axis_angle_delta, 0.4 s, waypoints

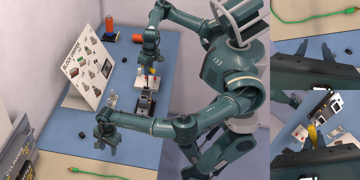R 400 -74 212, 0 -1 -100, 67 74 0, 15. L 580 299 91, -1 0 -100, 83 -56 -1, 46. Base. Camera 498 1096 1161, -2 -74 -67, -100 2 2

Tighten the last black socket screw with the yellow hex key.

right position: 0.0 0.0 -0.2; rotation: 0.00 0.00 -1.00 55.6; gripper: 0.0
left position: 0.0 0.0 -0.1
base: 0.0 0.0 0.0
